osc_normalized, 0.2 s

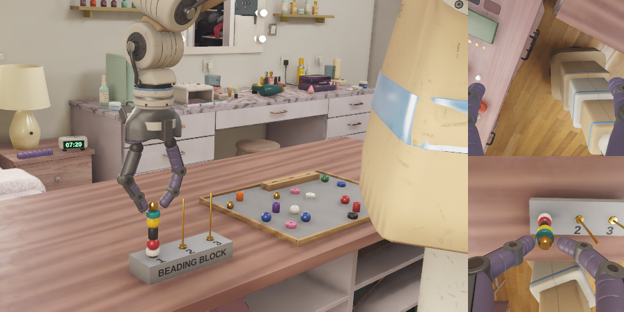R 453 -126 123, 0 0 -100, -49 -87 0, 22, tips 0 -20 145, 0 19 146. L 454 282 307, 0 0 -100, 0 -100 0, 126, tips 0 75 146, 0 -74 147. Base. Camera 55 604 410, 33 -91 -25, -93 -35 4

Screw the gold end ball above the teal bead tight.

[-0.002, -0.002, -0.003, 0.001, 0.003, 0.650, 0.64, 0.000, 0.000, 0.000, 0.000, 0.000, 0.000, 0.000, 0.000, 0.000, 0.000, 0.000, 0.000, -1.00, 0.000, 0.000, 0.000, 0.000, 0.000, 0.000, 0.000, 0.000, 0.000]
